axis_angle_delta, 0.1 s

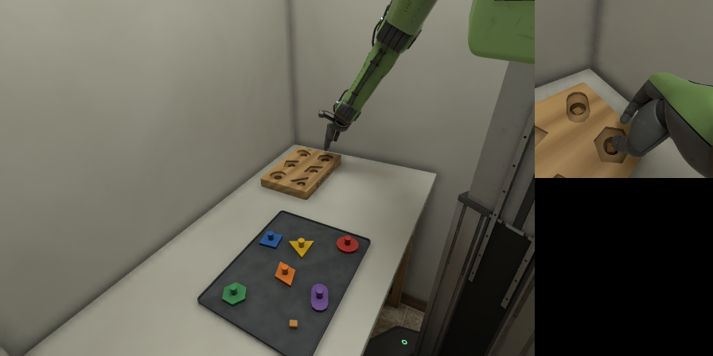R -36 -684 90, 25 -16 -96, -53 -85 0, 10, tips 15 29 124, 15 65 125, 6 43 73, -10 40 66. Base. Camera 550 264 632, -28 -81 -52, -92 38 -9

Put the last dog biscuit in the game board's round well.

position: 0.1 0.1 0.0; rotation: 0.47 0.30 0.83 0.6; gripper: 1.4; thumb: 0.0 -0.1 0.0; index: 0.0 0.2 0.0; middle: 0.0 0.1 0.1; ring: 0.0 0.0 0.0
base: 0.0 0.0 0.0
